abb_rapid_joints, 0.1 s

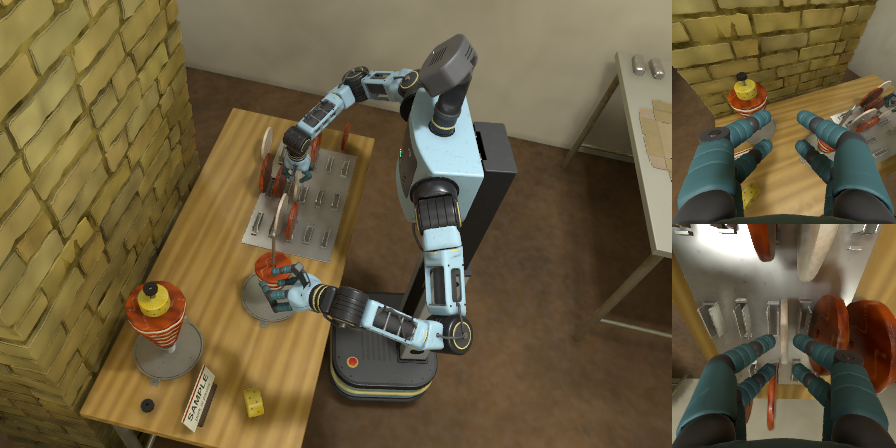R joints 45 48 -69 106 52 -97 64, 405 -243 135, -5 -25 -97, 99 -17 -1, 17, tips 19 -16 131, 19 17 131, -19 17 131, -19 -17 131. L joints -19 51 49 120 97 -73 60, 451 387 441, 72 -49 -48, -57 -83 0, 26, tips 19 21 131, 19 -21 131, -19 -21 131, -19 21 131. Torso joints 851. Base. Camera 421 1056 1531, -8 -61 -78, -99 0 10
T_ROB_R: MoveAbsJ [44.6,47.8,-69.5,106.4,51.9,-97.2,64.4], vmax, fine, tool0;
T_ROB_R: g_MoveTo 17.2;
T_ROB_R: Set_thumb [18.6,-16.3,130.7];
T_ROB_R: Set_index [18.6,17.2,131.4];
T_ROB_R: Set_middle [-18.6,16.6,130.7];
T_ROB_R: Set_ring [-18.6,-17.0,131.3];
T_ROB_L: MoveAbsJ [-19.3,50.9,48.6,120.0,96.9,-72.7,59.9], vmax, fine, tool0;
T_ROB_L: g_MoveTo 25.8;
T_ROB_L: Set_thumb [18.6,20.9,131.1];
T_ROB_L: Set_index [18.6,-21.1,131.2];
T_ROB_L: Set_middle [-18.6,-20.9,130.8];
T_ROB_L: Set_ring [-18.6,21.0,130.8];
Set_torso [851.5];
Set_base [0.0,0.0,0.0];

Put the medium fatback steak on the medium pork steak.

T_ROB_R: MoveAbsJ [42.9,47.7,-70.4,104.0,50.1,-94.0,63.5], vmax, fine, tool0;
T_ROB_R: Set_index [18.6,17.1,131.4];
T_ROB_R: Set_middle [-18.6,16.5,130.7];
T_ROB_R: Set_ring [-18.6,-17.2,130.8];
T_ROB_L: g_MoveTo 25.6;
T_ROB_L: Set_thumb [18.6,21.4,131.2];
T_ROB_L: Set_index [18.6,-20.6,130.7];
T_ROB_L: Set_middle [-18.6,-21.2,130.7];
T_ROB_L: Set_ring [-18.6,21.2,130.8];
Set_base [0.0,-0.1,0.0];
